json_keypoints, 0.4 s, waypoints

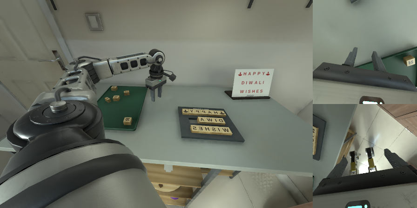R 386 -116 184, 0 0 -100, 0 -100 0, 110. L 394 452 68, 0 0 -100, -98 -20 0, 44. Base. Head 52 37. Camera 93 68 390, 49 63 -61, 79 -62 0
{"right": {"points": [386.5, -115.7, 304.1, 386.6, -50.6, 184.1, 386.2, -180.6, 184.0]}, "left": {"points": [394.0, 452.1, 187.6, 363.0, 445.6, 67.6, 425.5, 458.3, 67.7]}, "base": [0.0, 0.0, 0.000], "head": [0.907, 0.651]}

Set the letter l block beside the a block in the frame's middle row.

{"right": {"points": [386.5, -115.7, 304.1, 386.7, -50.7, 184.1, 386.3, -180.7, 184.1]}, "left": {"points": [345.6, 589.4, 187.7, 313.7, 594.0, 67.8, 376.7, 584.1, 67.6]}}
